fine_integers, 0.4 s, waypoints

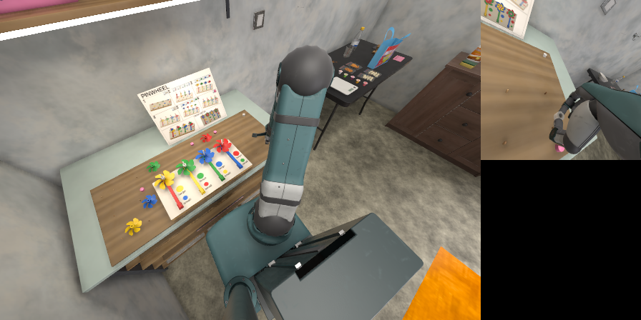R 436 -279 66, 0 -1 -100, 79 -62 0, 3, tips 18 33 106, 19 59 108, 7 43 67. Base. Camera 1 138 752, 48 -27 -84, -49 -87 0
43566,-27902,6583,28190,13728,-32,306,1785,3302,10636,1855,5876,10801,671,4339,6722,0,0,0

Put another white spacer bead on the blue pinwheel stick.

49633,-14104,9791,25720,18041,54,30,1772,3361,10481,1867,5610,10651,669,4340,6711,0,1,4
